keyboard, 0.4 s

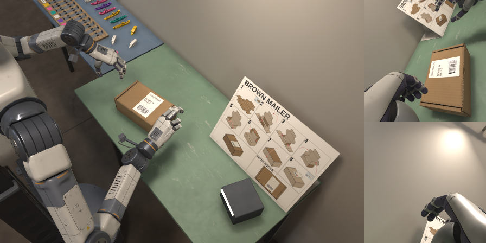R -25 977 720, 59 42 68, 31 -91 29, 60, tips 15 9 124, 24 84 125, 7 84 126, -10 40 66, -21 39 60. L -290 961 930, 1 100 2, -100 1 6, 70, tips 15 -4 124, 21 -90 126, 4 -89 125, -12 -90 122, -28 -91 108. Base. Camera 1927, 0 81 59, 100 0 0

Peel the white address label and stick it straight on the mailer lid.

R> x1 L> a8 r3 w6 k1 q2 x1
